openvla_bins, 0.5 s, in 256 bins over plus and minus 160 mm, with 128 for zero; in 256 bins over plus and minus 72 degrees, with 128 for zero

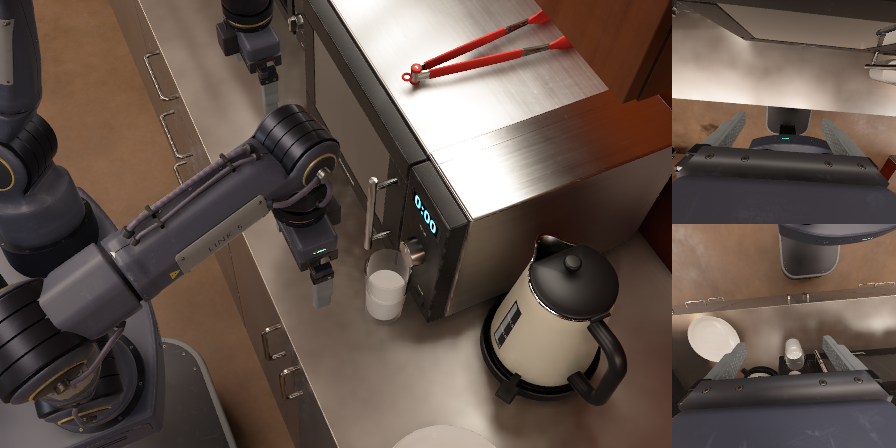R -42 44 985, -1 54 84, -40 -77 49, 110. L -119 -215 1175, -1 54 84, 40 77 -49, 110. Camera 2054, 1 -54 -84

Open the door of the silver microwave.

129 130 133 133 123 135 255 130 130 127 129 130 128 248
